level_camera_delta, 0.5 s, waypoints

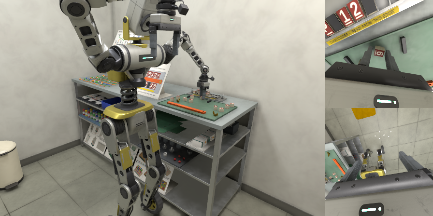R 11 59 750, 0 100 0, -64 0 -76, 110. L 317 442 1523, 0 100 0, 26 0 -97, 37. Base. Camera 1326, 1 34 94, 100 -2 0

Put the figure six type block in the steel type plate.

R500500499 L500486500500498500478 B500500500
